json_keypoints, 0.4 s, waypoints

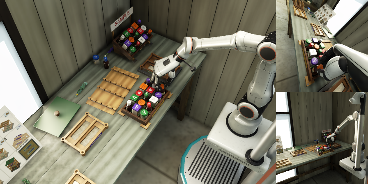R 532 52 108, 0 0 -100, 71 70 0, 13, tips 21 50 176, 33 85 178, 8 84 177, -14 58 85, -30 57 77. Base. Camera 104 950 1288, 35 -52 -78, -84 -55 -1
{"arm": {"points": [532.7, 51.4, 227.8, 520.7, 40.3, 107.8, 544.2, 63.3, 107.8], "thumb": [21.4, 50.2, 176.1], "index": [33.3, 84.9, 177.9], "middle": [8.4, 83.9, 177.5], "ring": [-13.8, 57.5, 85.5], "little": [-29.9, 56.7, 77.2]}, "base": [0.0, 0.0, 0.000]}

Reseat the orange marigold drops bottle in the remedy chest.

{"arm": {"points": [532.7, 51.5, 259.8, 525.3, 44.8, 139.8, 539.6, 58.8, 139.8], "thumb": [23.2, 65.2, 171.7], "index": [32.7, 77.5, 175.8], "middle": [8.9, 77.0, 174.8], "ring": [-13.7, 58.7, 80.2], "little": [-30.0, 58.2, 73.1]}, "base": [0.0, 0.4, 0.000]}
